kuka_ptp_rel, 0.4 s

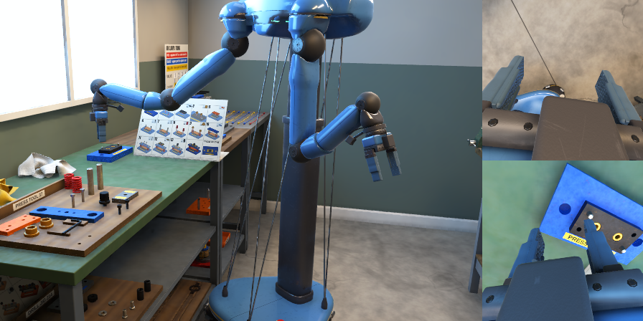R joints 43 43 62 0 -104 -30, 517 -615 955, 1 0 -100, -22 -98 0, 53. L joints 95 -7 140 0 -110 0, 49 554 998, -4 39 -92, 100 9 0, 94. Torso joints 712. Base. Camera 1214 1388 1376, -57 -78 -24, -81 59 2

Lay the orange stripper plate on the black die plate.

R: PTP_REL {A1 -5.21, A2 0.95, A3 0.92, A4 -0.28, A5 -1.70, A6 -0.58}
R: GRIP(75.7)
L: PTP_REL {A1 0.10, A2 -0.02, A3 0.06, A4 0.06, A5 -0.02, A6 -0.06}
